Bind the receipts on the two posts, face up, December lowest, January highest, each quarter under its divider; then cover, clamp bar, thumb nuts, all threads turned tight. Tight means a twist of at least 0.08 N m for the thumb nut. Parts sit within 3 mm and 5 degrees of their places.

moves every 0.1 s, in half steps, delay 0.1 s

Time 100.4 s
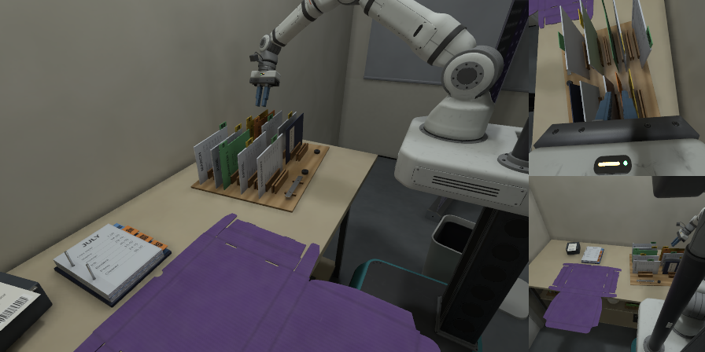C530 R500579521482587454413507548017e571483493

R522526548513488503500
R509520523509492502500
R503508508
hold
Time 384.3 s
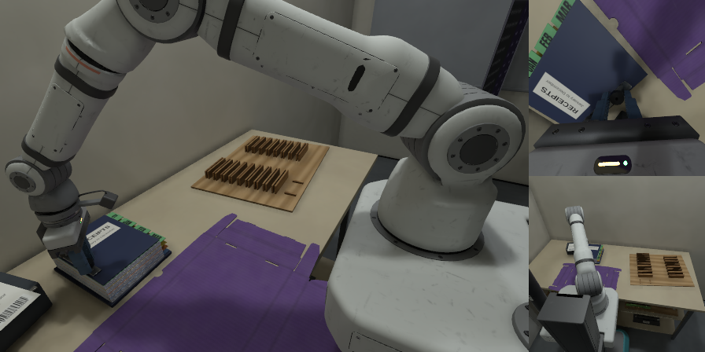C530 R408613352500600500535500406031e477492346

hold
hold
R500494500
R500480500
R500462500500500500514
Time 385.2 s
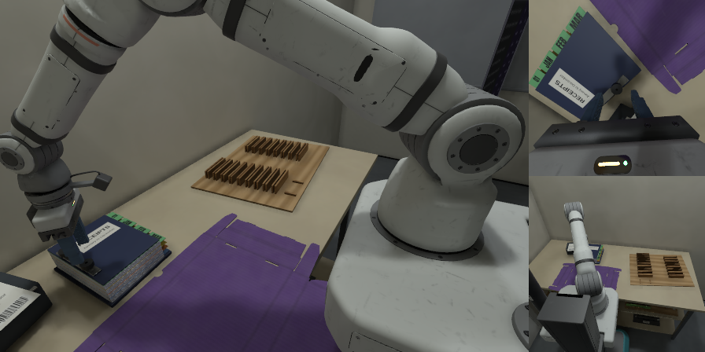C530 R408600352500600500535500406050e481485346

R500402500
R501410498
R500428500
R500450500
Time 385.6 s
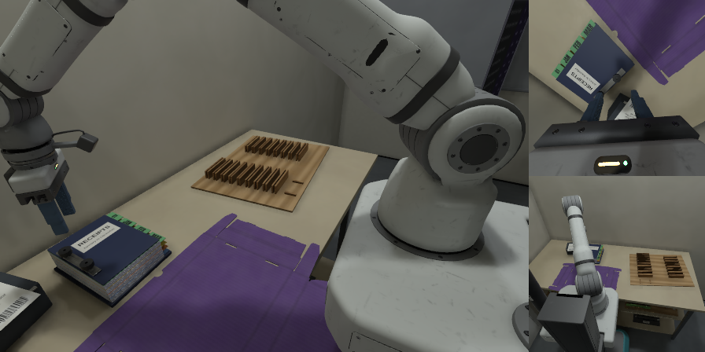C530 R408581352500600500535500406050e487475345

R502476501
hold
hold
hold
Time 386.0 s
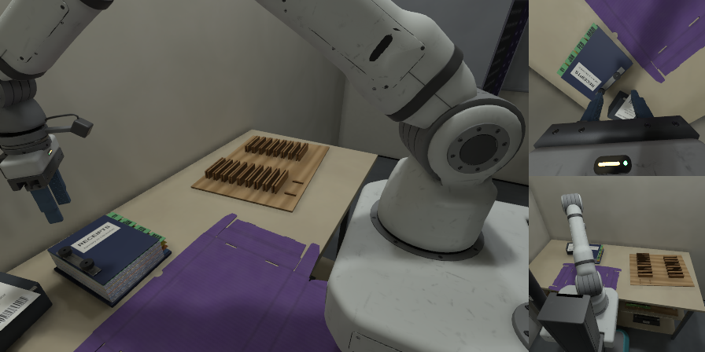C530 R408576352500600500535500406050e489472345

hold
hold
hold
hold
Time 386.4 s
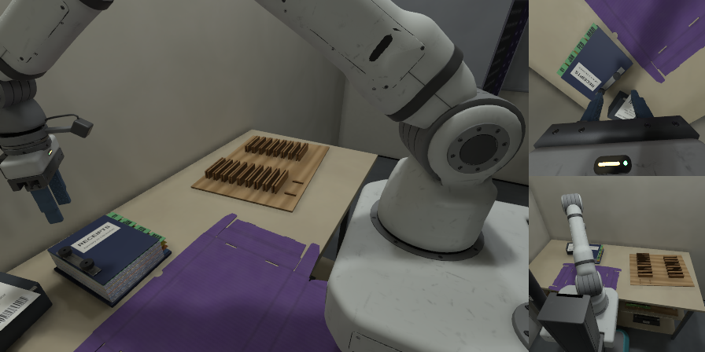C530 R408576352500600500535500406050e489473345

hold
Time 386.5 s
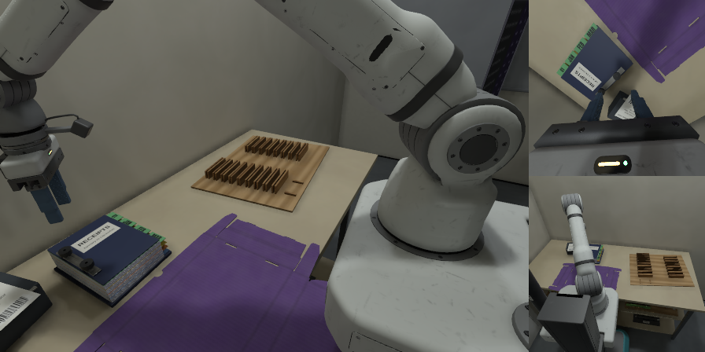C530 R408576352500600500535500406050e489473345

hold
hold
R500500500
done
